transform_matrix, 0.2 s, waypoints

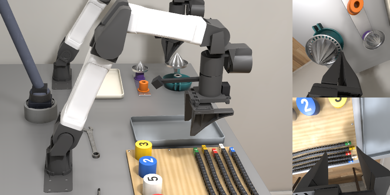R 397 -295 120, 3 2 -100, 3 100 2, 75. L 435 243 98, 1 -1 -100, -69 73 -1, 2. Camera 100 -1377 709, 15 89 -42, 99 -14 5
right matrix: -0.999 0.027 0.029 0.397 0.028 0.999 0.022 -0.295 -0.028 0.023 -0.999 0.120; gripper: 0.075
left matrix: -0.725 -0.689 0.008 0.435 -0.689 0.725 -0.006 0.243 -0.001 -0.010 -1.000 0.098; gripper: 0.002

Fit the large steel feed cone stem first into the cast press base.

left matrix: -0.712 -0.703 0.007 0.442 -0.703 0.711 -0.008 0.245 0.000 -0.011 -1.000 0.096; gripper: 0.000
